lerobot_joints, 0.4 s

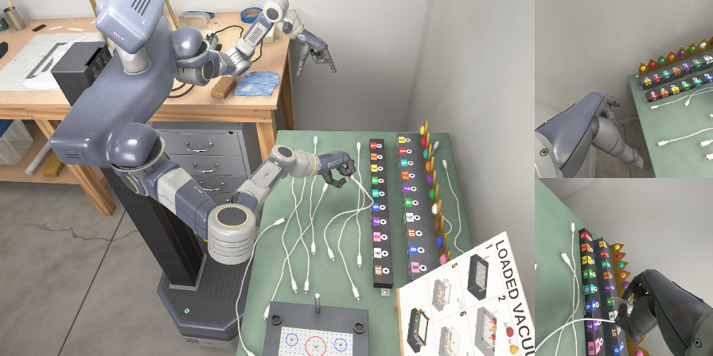R joints 31 91 -108 106 17 -49 55, 560 -31 156, 58 -13 -80, 58 76 30, 1, tips 18 34 106, 19 55 108, 6 45 63, -10 43 56, -22 42 51. L joints 74 63 -44 110 67 -100 28, 443 351 261, 4 -25 -97, -99 -17 0, 72, tips 15 12 123, 15 -106 124, 6 -44 74, -10 -40 66, -21 -39 60. Torso joints 554. Base. Camera 533 -790 1032, -18 64 -74, 98 15 -11
{"right_j1.pos": 31.3, "right_j2.pos": 91.2, "right_j3.pos": -108.3, "right_j4.pos": 106.2, "right_j5.pos": 16.9, "right_j6.pos": -48.8, "right_j7.pos": 54.7, "right_grip.pos": 1, "right_thumb_x.pos": 17.8, "right_thumb_y.pos": 34.5, "right_thumb_z.pos": 106.0, "right_index_x.pos": 18.6, "right_index_y.pos": 55.4, "right_index_z.pos": 108.0, "right_middle_x.pos": 6.3, "right_middle_y.pos": 45.3, "right_middle_z.pos": 62.8, "right_ring_x.pos": -9.8, "right_ring_y.pos": 42.7, "right_ring_z.pos": 55.6, "right_little_x.pos": -22.0, "right_little_y.pos": 41.8, "right_little_z.pos": 51.1, "left_j1.pos": 74.3, "left_j2.pos": 63.4, "left_j3.pos": -43.9, "left_j4.pos": 109.7, "left_j5.pos": 67.3, "left_j6.pos": -99.9, "left_j7.pos": 28.0, "left_grip.pos": 75, "left_thumb_x.pos": 15.1, "left_thumb_y.pos": 12.3, "left_thumb_z.pos": 123.0, "left_index_x.pos": 15.5, "left_index_y.pos": -105.5, "left_index_z.pos": 123.8, "left_middle_x.pos": 6.1, "left_middle_y.pos": -43.7, "left_middle_z.pos": 74.4, "left_ring_x.pos": -9.8, "left_ring_y.pos": -40.1, "left_ring_z.pos": 66.2, "left_little_x.pos": -21.3, "left_little_y.pos": -39.2, "left_little_z.pos": 59.8, "t1.pos": 554.2, "forward.pos": 0.0, "left.pos": 0.0, "turn_left.pos": 0.0}

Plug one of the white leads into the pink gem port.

{"right_j1.pos": 44.2, "right_j2.pos": 92.6, "right_j3.pos": -113.9, "right_j4.pos": 97.5, "right_j5.pos": 1.2, "right_j6.pos": -25.4, "right_j7.pos": 45.7, "right_grip.pos": 0, "right_thumb_x.pos": 18.8, "right_thumb_y.pos": 38.5, "right_thumb_z.pos": 103.9, "right_index_x.pos": 19.6, "right_index_y.pos": 50.4, "right_index_z.pos": 105.0, "right_middle_x.pos": 6.3, "right_middle_y.pos": 45.3, "right_middle_z.pos": 61.8, "right_ring_x.pos": -10.7, "right_ring_y.pos": 42.4, "right_ring_z.pos": 55.7, "right_little_x.pos": -21.5, "right_little_y.pos": 41.1, "right_little_z.pos": 51.1, "left_j1.pos": 74.2, "left_j2.pos": 63.7, "left_j3.pos": -43.8, "left_j4.pos": 109.6, "left_j5.pos": 67.4, "left_j6.pos": -100.0, "left_j7.pos": 28.1, "left_grip.pos": 75, "left_thumb_x.pos": 15.1, "left_thumb_y.pos": 12.0, "left_thumb_z.pos": 123.1, "left_index_x.pos": 15.4, "left_index_y.pos": -105.7, "left_index_z.pos": 123.9, "left_middle_x.pos": 5.9, "left_middle_y.pos": -43.3, "left_middle_z.pos": 74.8, "left_ring_x.pos": -9.9, "left_ring_y.pos": -40.3, "left_ring_z.pos": 66.3, "left_little_x.pos": -21.1, "left_little_y.pos": -39.2, "left_little_z.pos": 59.7, "t1.pos": 552.9, "forward.pos": 0.1, "left.pos": 0.1, "turn_left.pos": 0.0}
